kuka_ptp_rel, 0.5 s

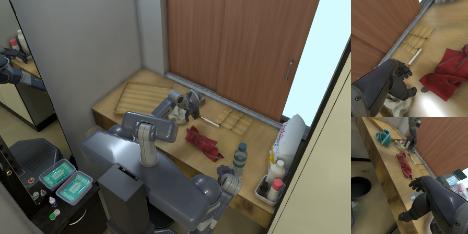R joints -70 -4 85 139 37 -103 -29, 339 -157 921, 11 8 -99, 79 59 13, 84, tips 15 -3 124, 21 97 126, 4 95 125, -13 95 122, -28 97 106. L joints 28 52 -39 71 36 -80 -7, 628 214 891, -7 3 -100, -94 33 8, 35, tips 15 -22 124, 21 -72 125, 4 -72 125, -12 -73 122, -27 -75 109. Torso joints 551. Base. Camera -453 -498 2235, 55 43 -72, 60 -80 -1

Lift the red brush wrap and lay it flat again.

R: PTP_REL {A1 -1.51, A2 16.66, A3 -14.98, A4 -5.64, A5 -28.73, A6 1.06, A7 1.73}
R: GRIP(74.2)
R: SET_thumb({thumb_x 0.2, thumb_y 8.2, thumb_z 0.3})
R: SET_index({index_x -0.1, index_y -8.1, index_z 0.0})
R: SET_middle({middle_x 0.3, middle_y -4.7, middle_z 0.0})
R: SET_ring({ring_x 0.0, ring_y -3.8, ring_z 0.0})
R: SET_little({little_x 1.0, little_y -6.3, little_z 2.2})
L: PTP_REL {A1 -2.44, A2 1.05, A3 -0.91, A4 -3.29, A5 1.89, A6 -0.99, A7 -2.84}
L: GRIP(35.2)
